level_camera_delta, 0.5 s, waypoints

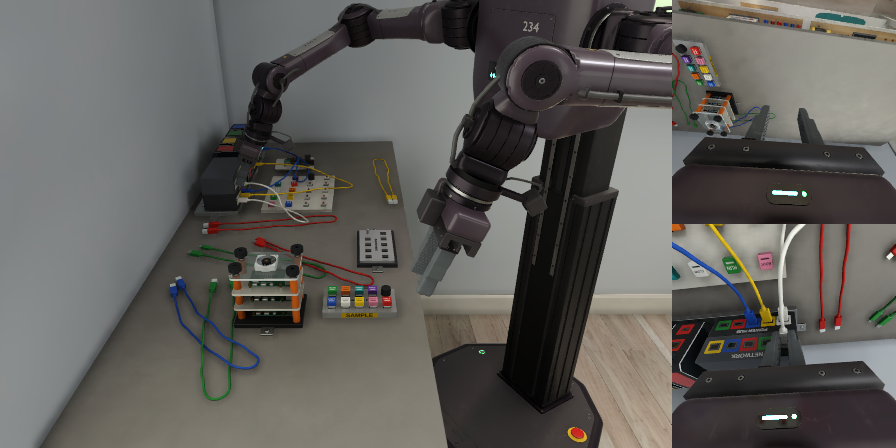R -268 545 1289, -40 92 2, -4 0 -100, 10. L 106 391 584, -38 93 0, 0 -1 -100, 40. Base. Camera 640, -1 47 88, 100 3 0

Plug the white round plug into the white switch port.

R501501500500500500515 L500500500500500500500
